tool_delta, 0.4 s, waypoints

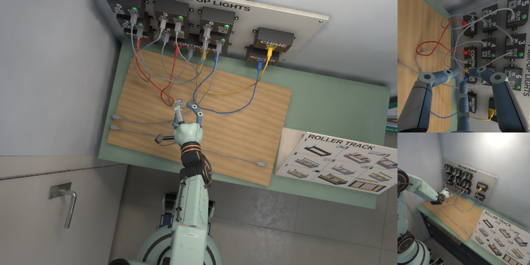R -31 936 158, -17 45 88, 59 -67 45, 26, tips 0 -21 146, 18 11 147, -18 10 147. Base. Camera 2015, 2 100 8, 100 -2 0

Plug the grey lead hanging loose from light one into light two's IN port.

R543383528541531489499t500500500i500500500m500500500 B500500500
